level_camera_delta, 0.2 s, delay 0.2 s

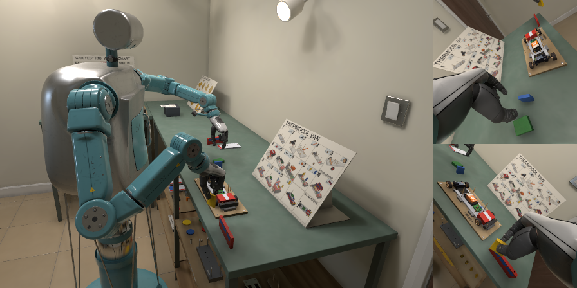R 1 475 809, -3 100 5, 83 0 55, 0, tips 15 38 123, 16 56 125, 7 45 63. L 30 488 1299, -2 100 -1, -73 -1 69, 25, tips 15 -19 124, 15 -75 126, 6 -43 74. Base. Camera 600, 1 35 94, 100 -4 0

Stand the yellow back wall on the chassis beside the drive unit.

R502497560504467502501t501507498i501493497m500500500 L500500500500500500501t500500500i500500500m500500500 B500500500
